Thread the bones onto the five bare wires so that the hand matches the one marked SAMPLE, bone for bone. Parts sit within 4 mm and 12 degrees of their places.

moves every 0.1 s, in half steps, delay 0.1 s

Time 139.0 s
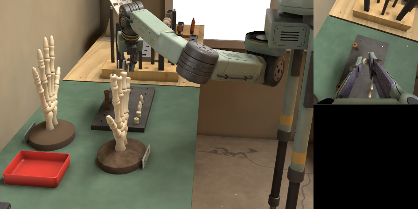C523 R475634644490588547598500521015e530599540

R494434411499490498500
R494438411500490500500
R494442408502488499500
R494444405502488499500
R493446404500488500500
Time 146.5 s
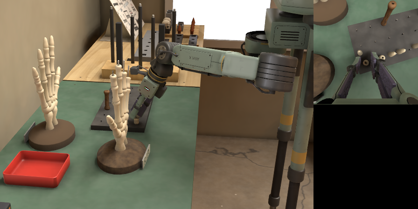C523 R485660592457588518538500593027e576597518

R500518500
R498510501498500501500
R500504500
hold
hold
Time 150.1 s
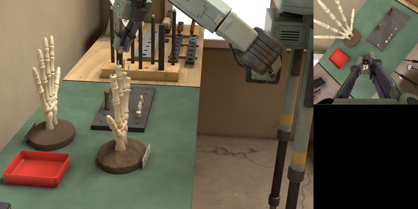C523 R476591559472592525584511554013e565586525

R500500497
R507502489
R514504479
R514506479
R509508485
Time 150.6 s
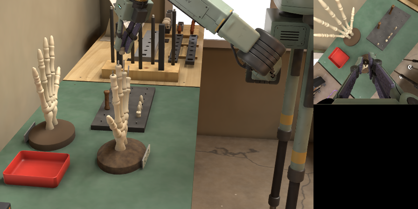C523 R477592558472593525583511554013e567587524

R504512492500500500500
R501514494
R499516496
R499518498
R499522498
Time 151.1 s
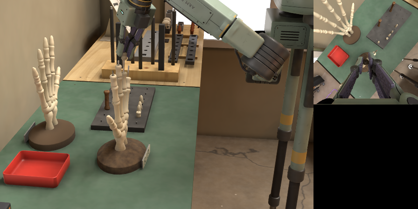C523 R478594555471592525583511554013e569589523

R499528496
R499530496
R499528496
R500520497
R499512498
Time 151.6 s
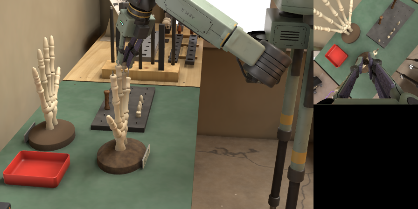C523 R478601554471592525583511554013e570593521

hold
R500502500
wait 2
R500502500500500500510
R500502500500500500508
hold
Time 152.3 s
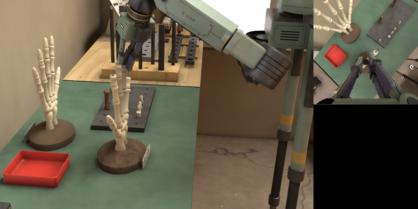C523 R478603553471592525583511554014e571594520

hold
R501490502
R501472504
R502460516
R503454530
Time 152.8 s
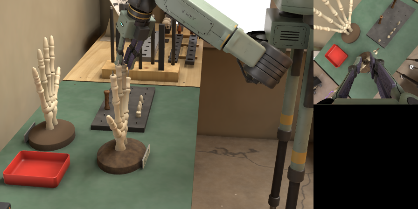C523 R478602554471592525583511554022e570593521

R508472555499504498505
R513502581499510496500
R514530599499514496500
R514546599499516496500
R513556591498516494500
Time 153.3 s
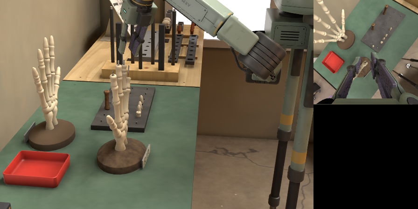C523 R481598571475593526587510549027e566589524

R514566586498518494500e475510504
R510576578498518494500
R510584571498518494500
R509590564498518494500
R509594554498518494500
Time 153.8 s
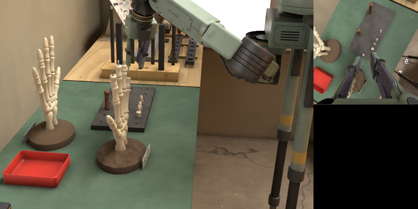C523 R484614591483595526593507536027e559593524

R508598542498518494500
R506604533498518494500
R503600526499516496500
R504596518499514496500
R503582510500510497500
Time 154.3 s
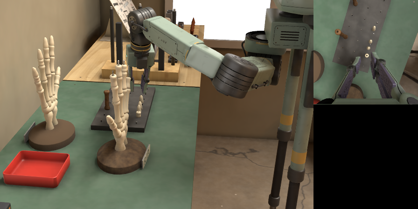C523 R486643604494596526598502519027e551604524

R501564504499504498500
R501544502
R500518500500500500500
hold
hold
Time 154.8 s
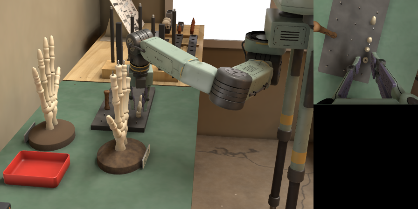C523 R486658606496597526599500514027e549611524

hold
R502510499
R500522497
R499526498
R500524500
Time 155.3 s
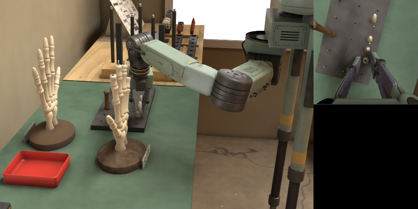C523 R486660605496596526599500514027e549612523

R500518500
R500512500
hold
hold
R500500500498500501481
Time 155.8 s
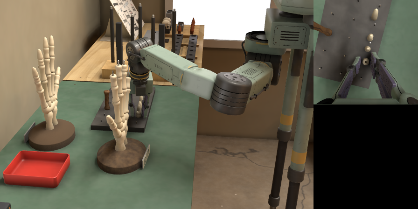C523 R486664605496597526599500514027e549614523

hold
hold
hold
hold
hold
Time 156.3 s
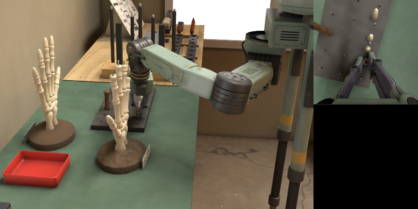C523 R486664605496597525599500514014e549614523

R500496500
R500484500
R500468500
R499446498497500500500
R499428496493498501500
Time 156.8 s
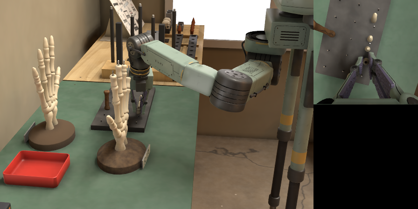C523 R486659605496597525599501514014e549612523

R498412494490498503500
R495398491485496504500
R493392485481494505500
R491394479478494504500
R489394470478494504500
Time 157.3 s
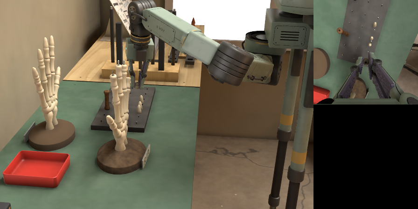C523 R485634602491599512598506518014e548595528

R486398463478494504500
R483404452478494504500
R480410442478494504500e496468521
R481428431482494504500e499488508
R485450426485494504500e502500499
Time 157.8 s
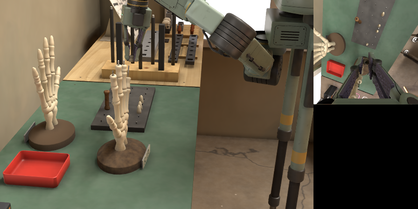C523 R481609592487599494597513521014e549579535

R493476432490496503500e510508490
R501498446494498502500e516512485
R501504469496500501500e511508489
R501502489
hold
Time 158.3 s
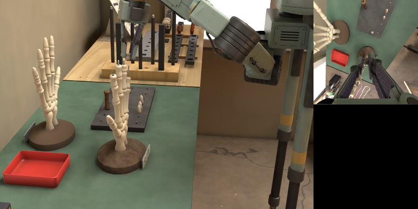C523 R480603577486598487596517522014e552581533

hold
R503498485
R508494471502498499500
R508498468
R504504476
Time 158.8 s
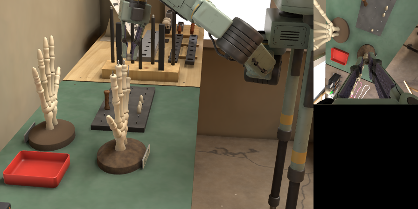C523 R480603574486598486596517522014e553581532

R502508486
R499510493
R498514494
R499518493
R500522490
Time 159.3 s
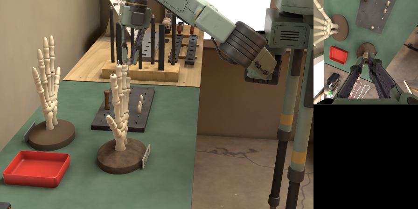C523 R481605570486598486596517523014e555583530

R499530488
R496534488
R498526491
R499518493
R500512497
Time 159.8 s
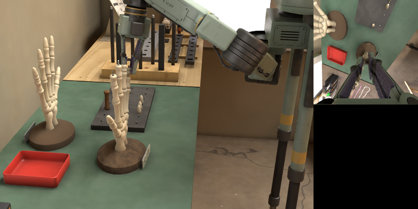C523 R480612567486598486596517523013e557587528

hold
hold
hold
R500500500
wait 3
R500500500500500500510
R500500500500500500508
hold
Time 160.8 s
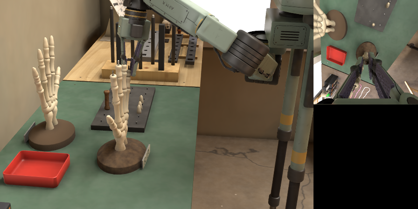C523 R480613566486598487596516523013e557588527

hold
R501494504
R503480510
R505468519
R506462533
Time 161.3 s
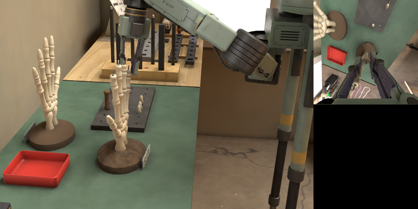C523 R480611567486598487596516523022e557587528

R506476553504500502500
R508510575513498500500
R511540588521496501506
R509556589526496500500
R511560588528496501500
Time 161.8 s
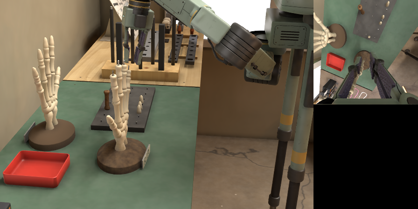C523 R483610583486599494595515525022e552585530

R511566588531494501500
R509570587534494501500
R507572581534494501500
R508576575531494501500
R510584571531494501500
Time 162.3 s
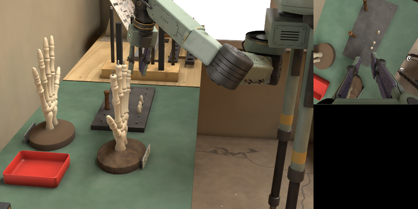C523 R485627606484597520594508533028e548599527

R507584561530496502500
R504582548525496503500
R503574533520496502500
R502562519513498500500
R502544509
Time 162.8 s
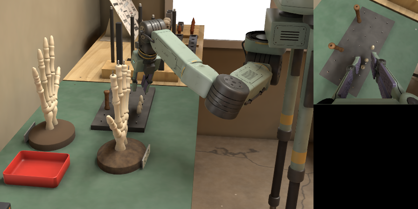C523 R487647620482590540592501538028e547618524

R500522503
R500508500
hold
hold
R500514500501500502500
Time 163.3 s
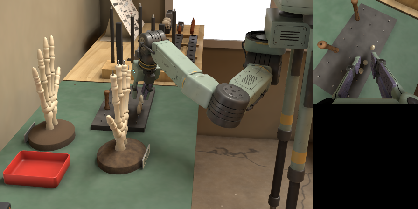C523 R487655622482588543592500539028e548623523

R500530497
R500538497
R499536498
R500526500
R500514500
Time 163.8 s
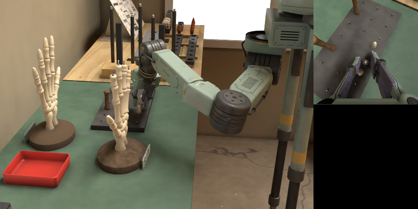C523 R487662621481588544592500539028e549627523

hold
hold
R500500500500500500480
hold
hold
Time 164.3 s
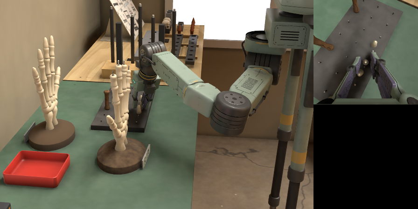C523 R487663622481588544592500539023e550628523

hold
hold
hold
R500496500
R500484500
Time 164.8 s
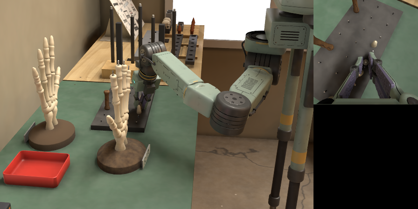C523 R487663622481588544592500539014e550628523

R500468500
R499446496
R495430487502496499500
R489414473503492498500
R486408460503490498500
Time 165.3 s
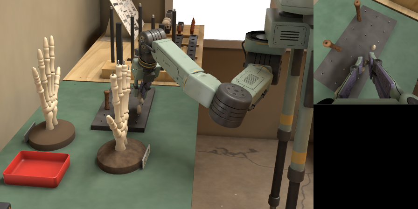C523 R486652620481588544592500540014e549622523

R482406448506490498500
R479408440506488498500
R475414433506486498500
R474418429505484496500
R475422423506484495500
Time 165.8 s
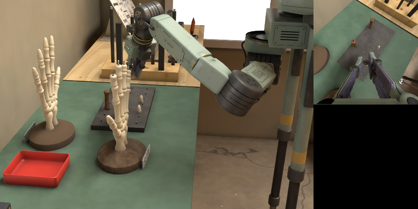C523 R481626604478586546586495551014e554613521

R476426420508484497500
R474430419506484498500
R475434416506484498500
R477436412506484498500
R476440407505484496500
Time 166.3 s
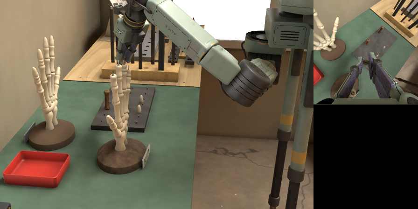C523 R474606582474584548578489562014e558606521

R477444409505484496500
R476448404505484496500
R479452402506484498500
R481456398506484498500
R485464397503484498500
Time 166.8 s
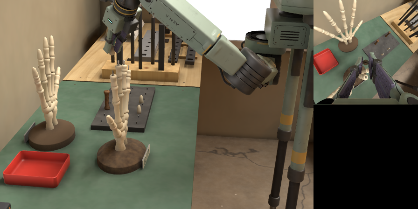C523 R469593559470582549569483571014e558598523

R489472395503486498500
R497486398503488498500
R503500406503490498500
R507512428
R510516451
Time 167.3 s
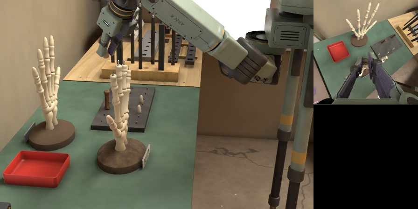C523 R468587530466580550560477577014e556593526

R509514473497498500500
hold
hold
hold
R508502494
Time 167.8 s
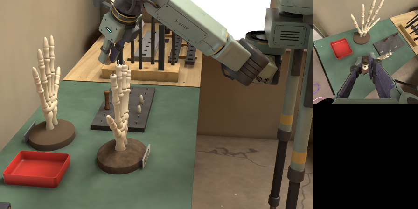C523 R469589525466580548559478578014e557593525

R516504488
R516508488
R511512494
R506514501
R502514503e513500495
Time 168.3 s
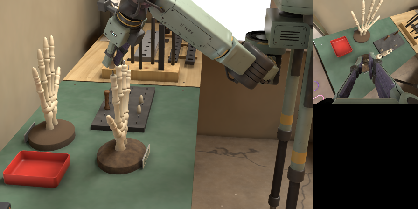C523 R472591523466580548559478578014e560595523

R501514504e513498495
R500516503e513500495
R502518503
R501518504
hold
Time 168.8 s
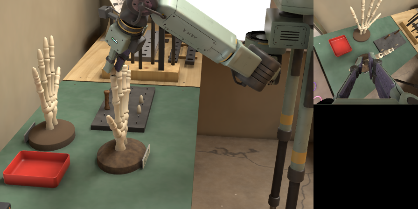C523 R472595524466581548559478578014e563596522

hold
R500500500
hold
R500500500500500500510
R500500500500500500508
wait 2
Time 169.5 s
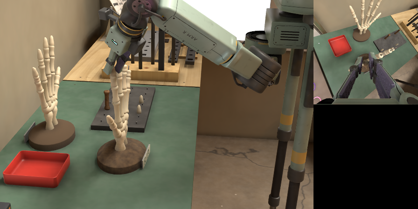C523 R472596525466580548559478578019e564597521

R502498499
R501484494
R498466491
R497446490
R498432494499500498505
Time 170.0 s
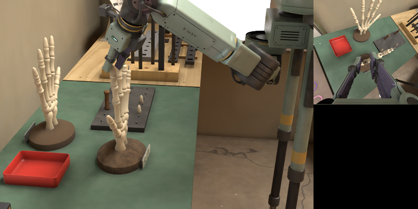C523 R472593523466580549559478578023e562594523

R500422516497494500500
R498420542496484498500
R501442573493478498500e521476504
R502472593493478498500e533502487
R503500602494476499500e542512480
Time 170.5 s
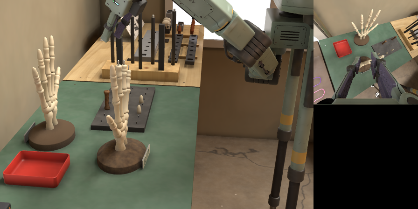C523 R472575528463582544553479582028e559582529

R506518599496474498500
R508536601496472498500
R506548595496474498500e519522482
R506560589496472498500e509524485
R504566583496472498500e512510493
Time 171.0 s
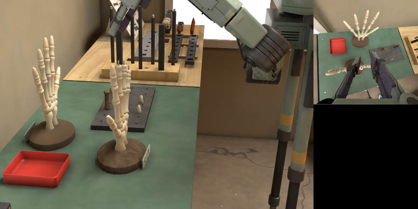C523 R474580557455585528529484594028e569585524

R505574575493472498500e516496498
R505580568493472498500e499504498
R505588562495470497500e485516497
R503590556495472497500e483508501
R503594549493472498500e476510501
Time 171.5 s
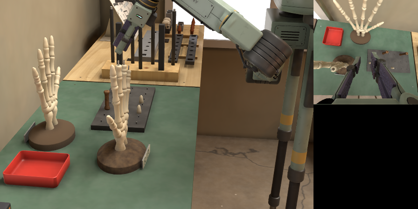C523 R475600577452587510502490599028e569587523

R503594543493474498500e466516502
R503600536495474497500e465512504
R503604530496474498500e469502509
R503604523496474498500e459520506
R504602518496478498500e451542503
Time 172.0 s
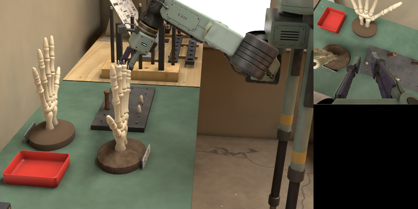C523 R475627588453588493477496597028e562589525

R501596512496482498500e455540505
R502584509496484498500
R502570506497490500500
R501554502
R500530500
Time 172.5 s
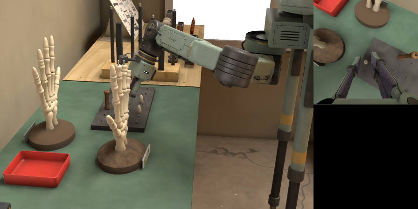C523 R476651591456588482462500592028e551597526

hold
hold
hold
R500514500500498500500
R500530500
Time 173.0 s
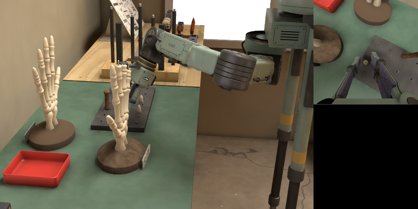C523 R476655591456588482462500592028e551599526

R500538500
R500536500
R500526500
R500514500
hold
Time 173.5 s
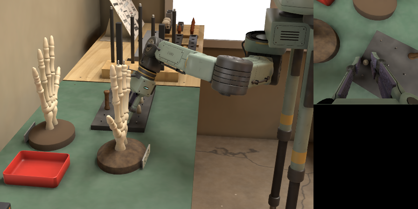C523 R476663591457588482461500592028e549602525

hold
R500500500500500500480
hold
hold
hold
